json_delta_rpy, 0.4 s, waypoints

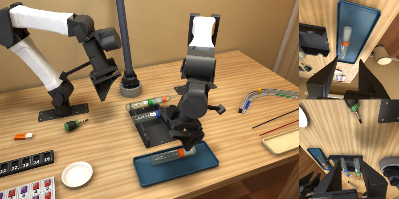R 173 -147 124, 25 24 -94, -96 -6 -27, 50. L 446 63 98, 0 -35 -94, 100 1 -1, 60. Camera 895 -179 617, -77 23 -59, 29 96 -1

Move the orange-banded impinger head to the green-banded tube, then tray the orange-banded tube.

{"right": {"position": {"x": 0.0, "y": 0.2, "z": 0.0}}, "left": {"position": {"x": -0.8, "y": 5.9, "z": 9.9}, "rotation": {"roll": 0.0, "pitch": 0.1, "yaw": 0.0}}}
